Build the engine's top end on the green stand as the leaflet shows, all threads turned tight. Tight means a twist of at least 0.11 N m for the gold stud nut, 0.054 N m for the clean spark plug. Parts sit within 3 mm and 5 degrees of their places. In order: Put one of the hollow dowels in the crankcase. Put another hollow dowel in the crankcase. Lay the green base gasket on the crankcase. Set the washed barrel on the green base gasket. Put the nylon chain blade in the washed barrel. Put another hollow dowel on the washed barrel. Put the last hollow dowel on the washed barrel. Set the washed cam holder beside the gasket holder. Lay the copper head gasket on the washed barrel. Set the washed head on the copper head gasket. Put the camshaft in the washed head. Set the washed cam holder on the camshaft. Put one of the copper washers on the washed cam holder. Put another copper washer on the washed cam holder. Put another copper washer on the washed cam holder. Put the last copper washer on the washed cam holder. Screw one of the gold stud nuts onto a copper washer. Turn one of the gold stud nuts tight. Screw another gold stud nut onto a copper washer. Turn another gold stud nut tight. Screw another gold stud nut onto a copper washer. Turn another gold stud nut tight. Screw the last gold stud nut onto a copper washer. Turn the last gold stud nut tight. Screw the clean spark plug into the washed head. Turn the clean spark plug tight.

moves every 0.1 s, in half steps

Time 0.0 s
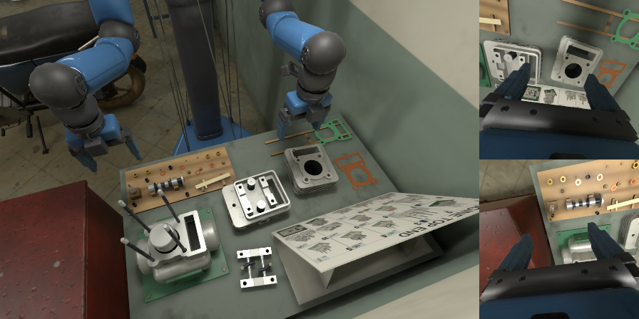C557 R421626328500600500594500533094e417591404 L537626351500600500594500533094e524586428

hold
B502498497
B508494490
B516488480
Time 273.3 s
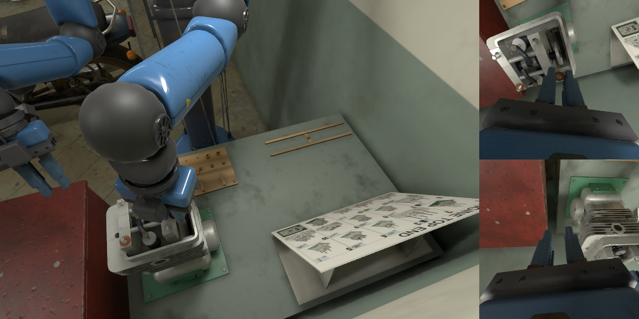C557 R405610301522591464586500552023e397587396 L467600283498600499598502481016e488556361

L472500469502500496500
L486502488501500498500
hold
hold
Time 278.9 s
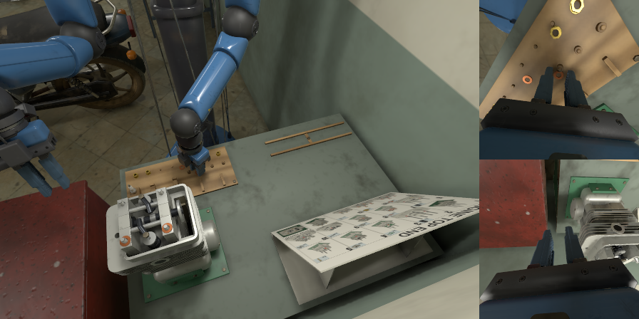C557 R405610301522591464586500552023e397587396 L463675350500600500576500435023e498588416

L500514500
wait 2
L500502500
hold
L500502500500500500477
hold
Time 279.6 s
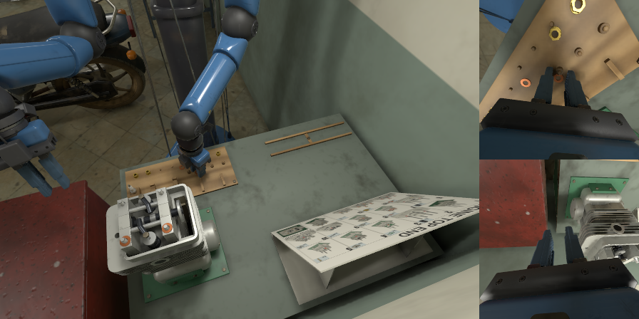C557 R405610301522591464586500552023e397587396 L463676350500600500576500435023e497588415

hold
hold
hold
hold
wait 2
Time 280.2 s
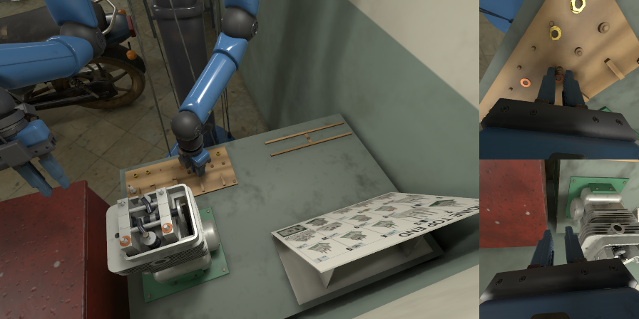C557 R405610301522591464586500552023e397587396 L463676350500600500576500435017e497588415

L499486502
L500470500
L501456492
L502448486
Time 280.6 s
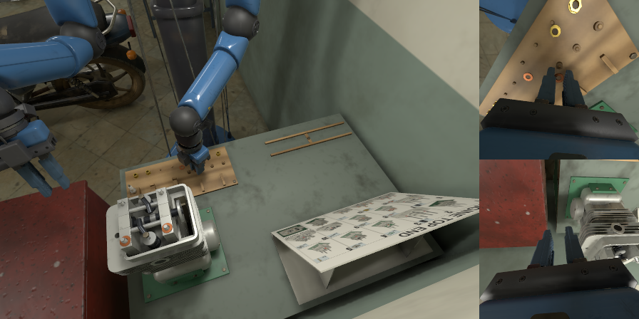C557 R405610301522591464586500552023e397587396 L463671349500600500576500435017e498588417

L500434474500500500500
L501420461
L502410453
L501406451498500499500
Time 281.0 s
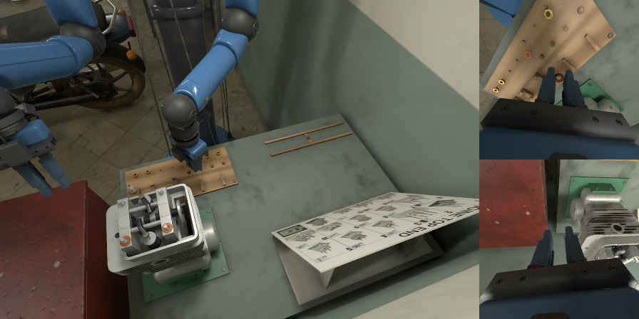C557 R405610301522591464586500552023e397587396 L463653341499600500576500435017e497587413

L501406451
L501406449497502501500
L502406447497500501500
L501408444496500500500
